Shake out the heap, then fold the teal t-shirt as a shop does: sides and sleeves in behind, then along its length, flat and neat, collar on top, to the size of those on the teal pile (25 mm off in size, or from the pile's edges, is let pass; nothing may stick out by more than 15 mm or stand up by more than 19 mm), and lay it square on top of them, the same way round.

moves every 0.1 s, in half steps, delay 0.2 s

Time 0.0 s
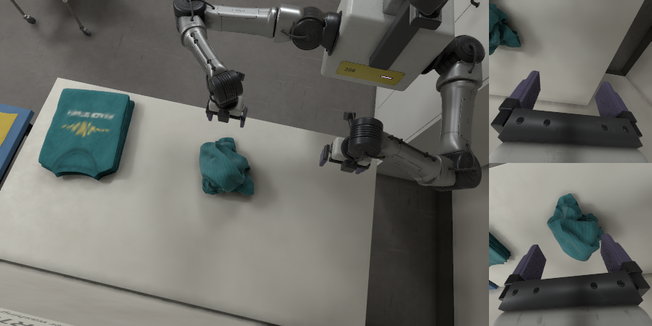C570 R493722370500600500598500479094e463690444 L575706326500600500598500479094e649694317

hold
R498502488500502500500
R498504470500504500497e501574452
R500512442500506500500e505588422
R500522413500510500500e509572403
R499532403500512500500e512546403
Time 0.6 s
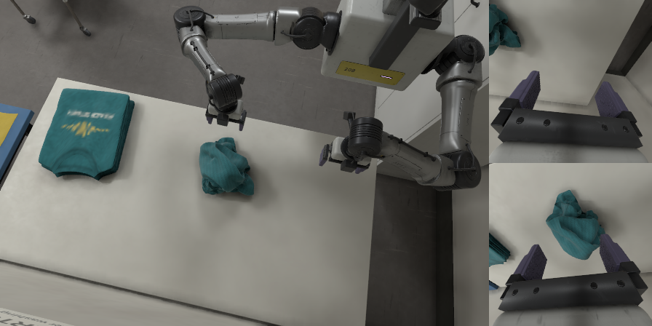C570 R493723367500600500597500477091e463698440 L575706326500600500598500479094e649694317

R499538409500512500495e512520419
R498544423498512501500e509502440
R496550437498512501500e508502457
R497556453498510501500e510514468
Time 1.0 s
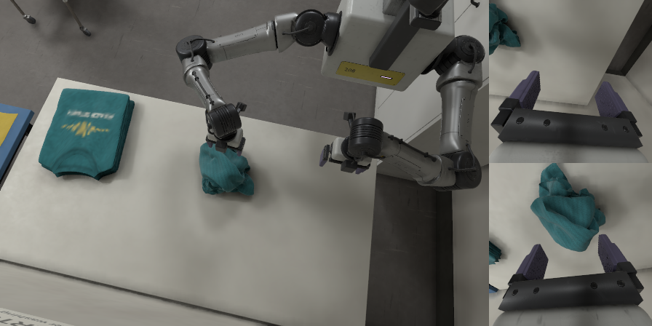C570 R493729348501600500595500470086e466709421 L575705326500600500598500479094e649694317

R497560466500508500500
R499568477
R499576483498502501503
R500580487
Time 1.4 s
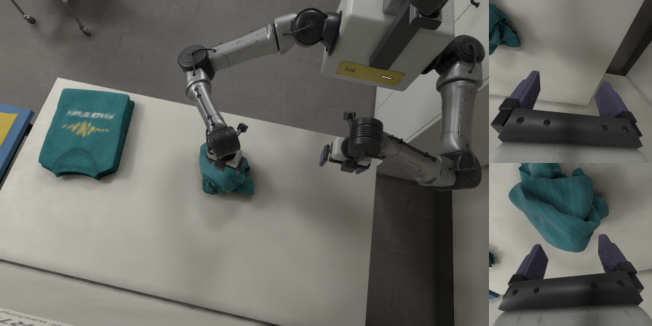C570 R492742336500600501593500463086e468712413 L575706326500600500598500479094e649694317

R499578493
R499562496
R500542497499500498497
R500522500
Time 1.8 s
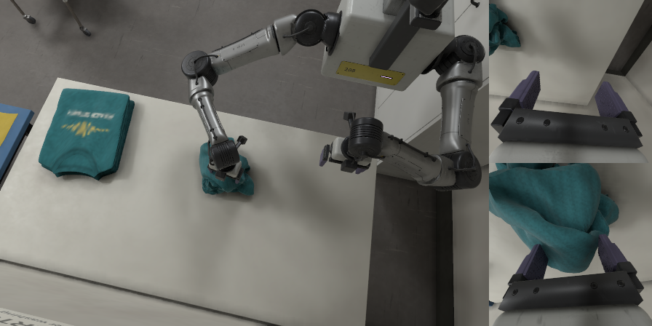C570 R492757334500600500593501462086e470718412 L575706326500600500598500479094e649694317

R498508501500500500500
R498502501500500500496
R500500500500500500490
R500500500500500500490
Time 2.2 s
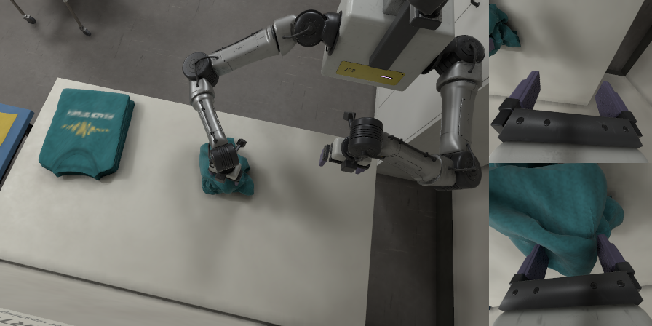C570 R492762334500600500593500462083e470720413 L575706326500600500598500479094e649694317

R500500500500500500490
R500500500500500500490
R500500500500500500490
R500500500500500500490
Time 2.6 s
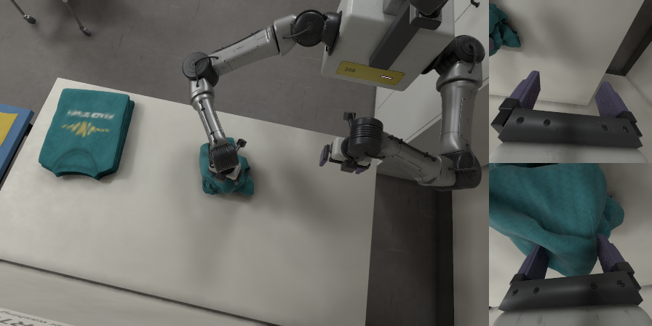C570 R492762334500600500593500462078e470720413 L575706326500600500598500479094e649694317

R500500500500500500490
R500500500500500500490
hold
R500500500500500500490
R500500500500500500490
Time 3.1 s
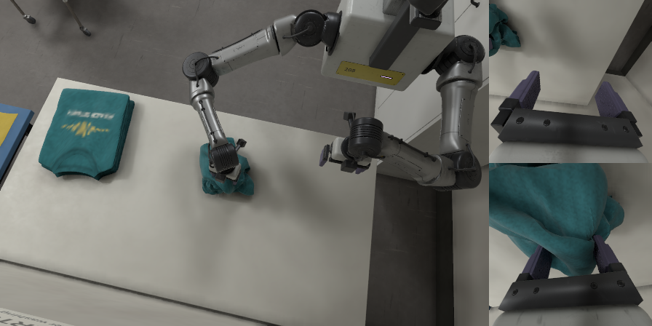C570 R492762334500600500593500462067e470720413 L575706326500600500598500479094e649694317

R500500500500500500490
R500500500500500500490
hold
R500500500500500500490
R500500500500500500490
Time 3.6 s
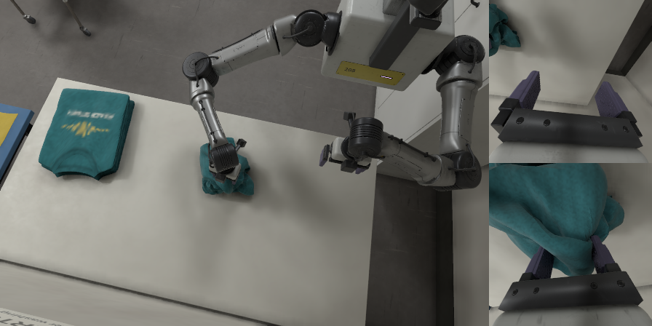C570 R492762334500600500593500462060e470720413 L575706326500600500598500479094e649694317

R500500500500500500490
R500500500500500500490
R500500500500500500490
R500500500500500500490
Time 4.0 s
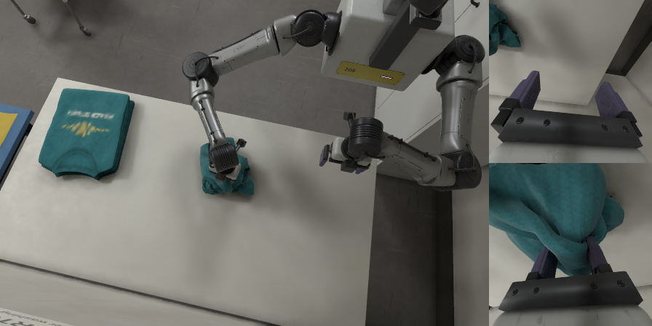C570 R492762334500600500593500462046e470720413 L575706326500600500598500479094e649694317

R500500500500500500490
R500500500500500500490
R500500500500500500490
R500500500500500500490
